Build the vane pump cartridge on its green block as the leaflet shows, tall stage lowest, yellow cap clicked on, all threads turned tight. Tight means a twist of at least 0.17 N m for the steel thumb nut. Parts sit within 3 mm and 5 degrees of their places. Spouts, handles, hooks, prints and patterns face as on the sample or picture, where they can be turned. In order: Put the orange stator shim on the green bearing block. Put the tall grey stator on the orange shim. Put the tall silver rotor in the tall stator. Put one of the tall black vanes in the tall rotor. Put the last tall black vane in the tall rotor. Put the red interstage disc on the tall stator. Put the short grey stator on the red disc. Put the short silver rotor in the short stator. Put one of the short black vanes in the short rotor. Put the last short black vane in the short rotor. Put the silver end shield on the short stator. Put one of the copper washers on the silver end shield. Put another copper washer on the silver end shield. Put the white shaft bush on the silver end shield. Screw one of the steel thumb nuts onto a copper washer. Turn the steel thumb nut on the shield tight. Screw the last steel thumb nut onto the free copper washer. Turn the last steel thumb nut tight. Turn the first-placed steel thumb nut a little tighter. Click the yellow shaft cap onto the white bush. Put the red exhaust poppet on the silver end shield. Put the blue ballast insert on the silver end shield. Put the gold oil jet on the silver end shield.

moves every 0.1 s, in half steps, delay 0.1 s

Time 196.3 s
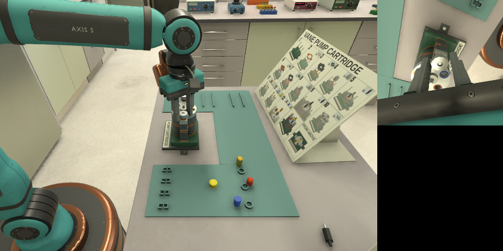C539 R494598379500600500423500437033

R497498500500362500500
R498498501500400500500
hold
hold
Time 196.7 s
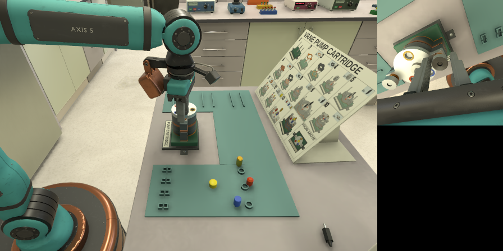C539 R494598379500600500481500402033

R498498498500494500486
hold
hold
hold
hold
R498496500500500500490
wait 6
R498496500500540500500
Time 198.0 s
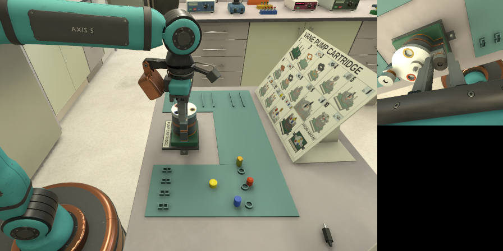C539 R494598379500600500487500401024

R498496500500582500500
R498496500500612500500
R498496501500624500500
R498496501500626500500
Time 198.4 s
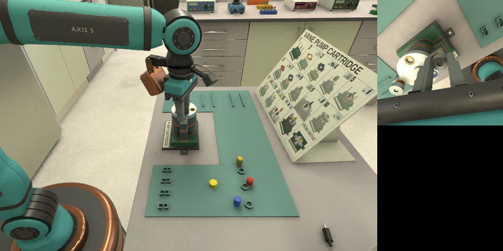C539 R494598379500600500454500411024

R497496500500622500500
R497496500500588500500
R497496501500550500500
hold
